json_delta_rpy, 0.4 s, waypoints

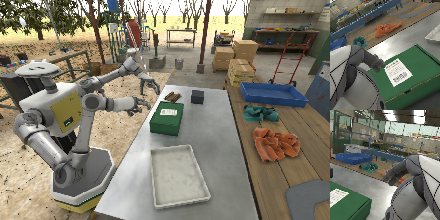R 671 -72 253, 27 56 -78, 89 16 43, 85, tips 10 0 134, 26 102 136, 7 102 136, -11 44 71. L 626 215 202, 14 -17 -98, -99 -1 -14, 104, tips 9 10 133, 25 -113 135, 7 -113 135, -11 -43 71. Base. Camera 956 -680 679, -20 81 -55, 97 23 -1

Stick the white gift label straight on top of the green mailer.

{"right": {"position": {"x": -5.9, "y": -4.1, "z": 7.0}, "rotation": {"roll": -0.1, "pitch": 0.2, "yaw": 0.1}, "grip": 1.00, "thumb": {"thumb_x": -1.5, "thumb_y": -10.0, "thumb_z": -0.5}, "index": {"index_x": -0.1, "index_y": 11.0, "index_z": -1.1}, "middle": {"middle_x": 0.0, "middle_y": 10.0, "middle_z": 0.0}, "ring": {"ring_x": 0.0, "ring_y": 0.0, "ring_z": -0.5}}, "left": {"position": {"x": 0.2, "y": 0.1, "z": -0.2}, "thumb": {"thumb_x": 0.4, "thumb_y": 0.2, "thumb_z": 0.0}, "index": {"index_x": -0.1, "index_y": 0.3, "index_z": -0.5}, "middle": {"middle_x": -0.1, "middle_y": 0.3, "middle_z": 0.4}, "ring": {"ring_x": 0.0, "ring_y": 0.0, "ring_z": 0.1}}}
